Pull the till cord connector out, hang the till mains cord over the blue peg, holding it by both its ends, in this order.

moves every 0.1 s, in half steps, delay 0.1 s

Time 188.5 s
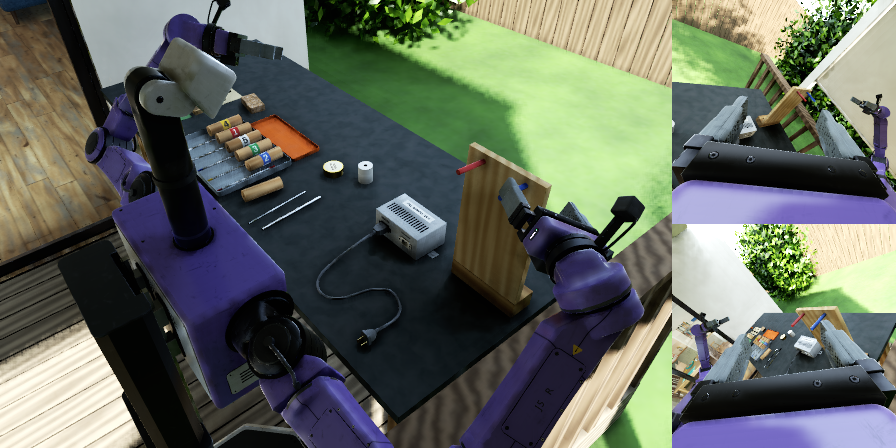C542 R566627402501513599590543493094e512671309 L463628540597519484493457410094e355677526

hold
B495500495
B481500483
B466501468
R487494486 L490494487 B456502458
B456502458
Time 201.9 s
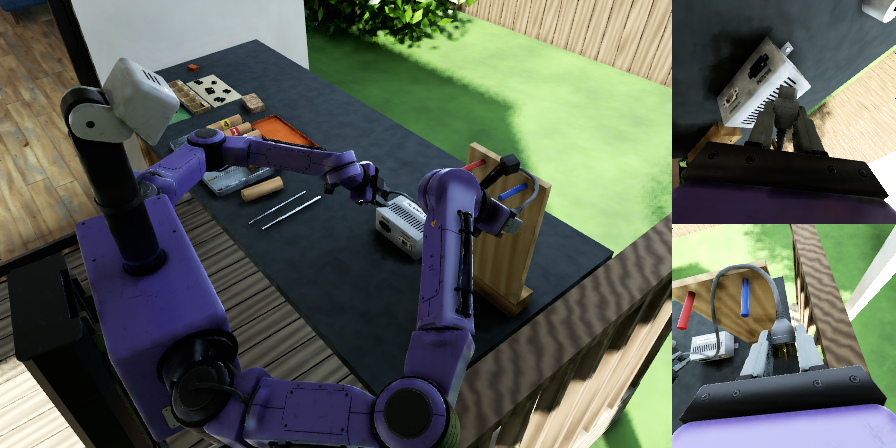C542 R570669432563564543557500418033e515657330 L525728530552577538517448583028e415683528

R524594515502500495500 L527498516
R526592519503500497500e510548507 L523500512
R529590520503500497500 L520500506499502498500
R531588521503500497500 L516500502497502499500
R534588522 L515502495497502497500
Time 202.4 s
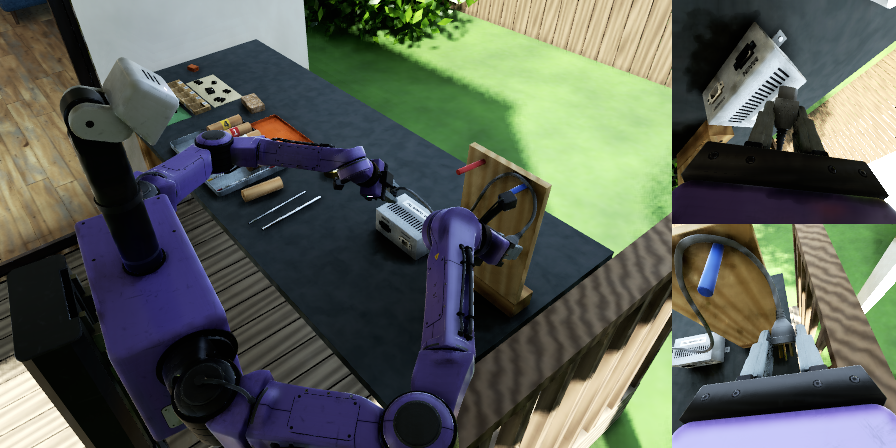C542 R575688436565561545557500418033e517666331 L531728533553576537517447583028e419683526

R534586522501500497500 L518504487
R532584523501500497500 L522506481497502497500
R531582521 L523508474495502498500
R531580519502502499500 L527508468494502496500
R531580519 L529510458494504496500
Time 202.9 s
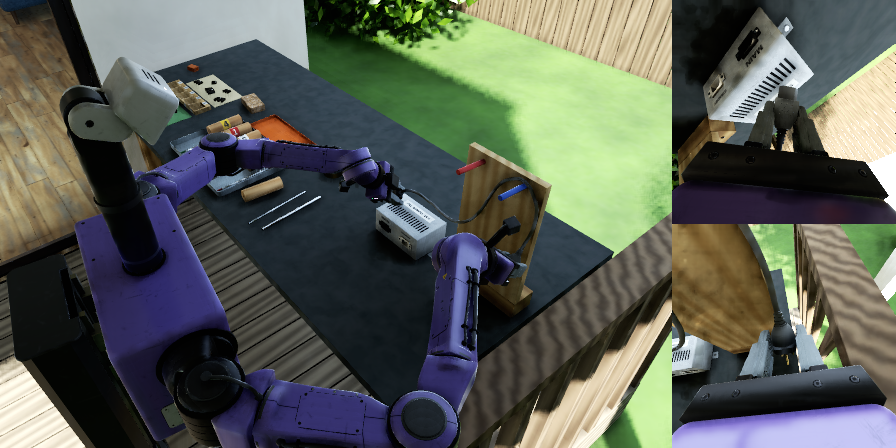C542 R582706441566560546557500418033e518673337 L535729530554577534518450585028e423684524

R528580518502500499500 L532512450493504494500
R527582516 L537516442491504495500
R526584515 L540518434489504496500
R525584511 L543520424489506496500
R522580510 L546522411487506495500
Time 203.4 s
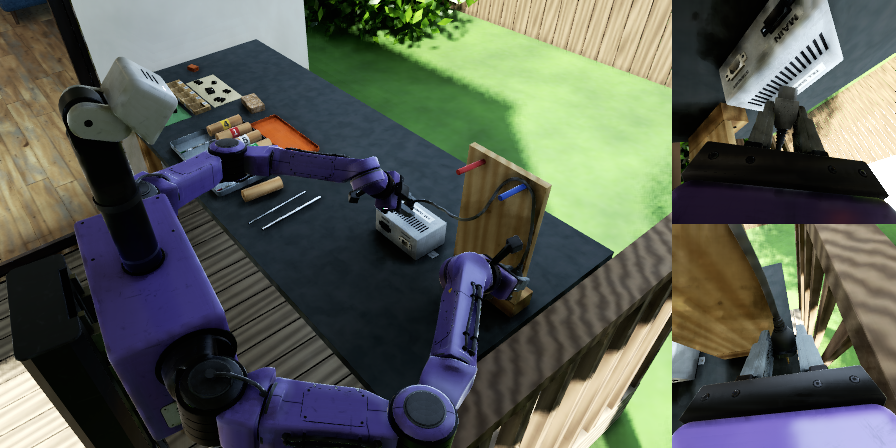C542 R588721445567558547557500418033e519680343 L542732519557577528518454587028e429687520

R515576509498502501500 L550524401484506494500e542536457
R511570504498502501500 L554526395481504493500e544546447
R508564503 L554528395482504495500e545556438
R508554499 L553526404484504494500e543546439
R504546500 L548526412485506496500e542534442
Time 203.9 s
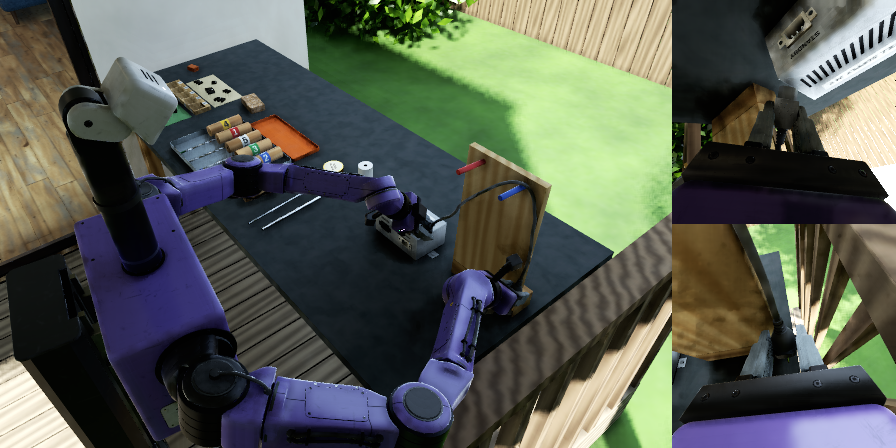C542 R590734447567558546557500418033e518685347 L552737501561577518520463591028e437693511

R504538500 L547524420485506496500
R503536501 L548524421486506498500
R504534498 L548524421486504498500
R504532498 L548524421488504497500
R504530498 L543522430488504499500
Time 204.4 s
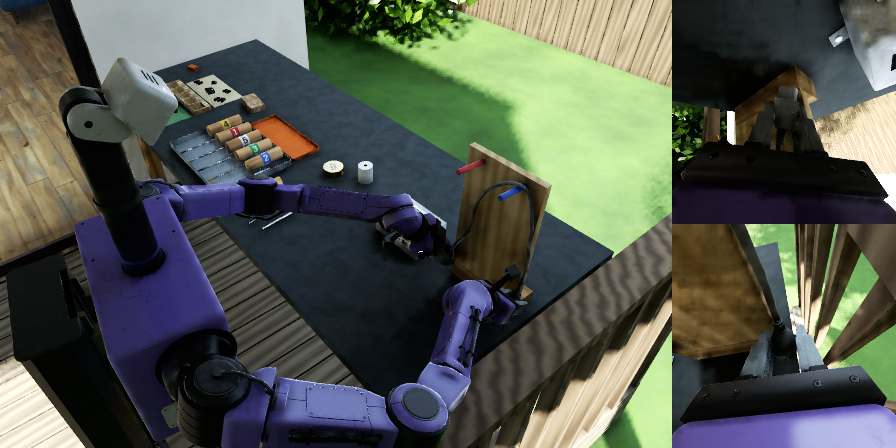C542 R591742447567558547557500418033e517690349 L563742482564577507523473594028e447699496

R502526499 L535518441490504498500
R502520499 L523512463
hold
hold
hold
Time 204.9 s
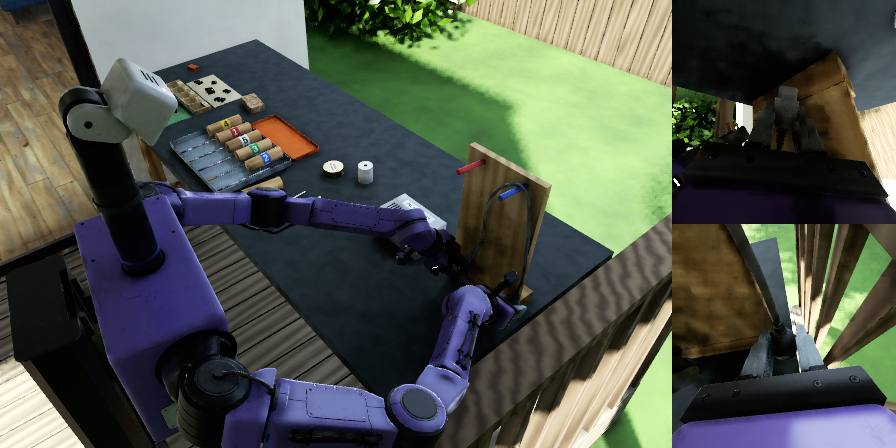C542 R591745447567557547557500418033e517691350 L568745473565576501524478594028e451699489

hold
hold
hold
hold
hold
hold
hold
hold
hold
hold
hold
hold
L502502499
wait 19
R502502499500500500500
hold
